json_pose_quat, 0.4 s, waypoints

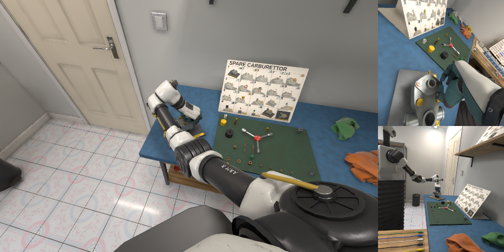R 542 -282 100, 0 1 -100, -48 -88 -1, 1, tips 17 34 106, 19 58 108, 7 43 69, -9 40 62, -21 39 56. Base. Head -26 49. Camera 71 -37 694, 58 -28 -76, -43 -90 0
{"arm": {"position": [0.542, -0.282, 0.100], "rotation": [0.004, -0.968, 0.250, 0.000], "gripper": 0.001, "thumb": [0.017, 0.034, 0.106], "index": [0.019, 0.058, 0.108], "middle": [0.007, 0.043, 0.069], "ring": [-0.009, 0.040, 0.062], "little": [-0.021, 0.039, 0.056]}, "base": [0.000, 0.000, 0.000], "head": [-0.448, 0.851]}

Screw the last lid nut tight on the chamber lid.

{"arm": {"position": [0.542, -0.285, 0.101], "rotation": [0.002, -0.981, -0.194, 0.003], "gripper": 0.000, "thumb": [0.018, 0.037, 0.107], "index": [0.019, 0.055, 0.108], "middle": [0.007, 0.043, 0.075], "ring": [-0.010, 0.040, 0.066], "little": [-0.021, 0.039, 0.059]}, "head": [-0.446, 0.851]}
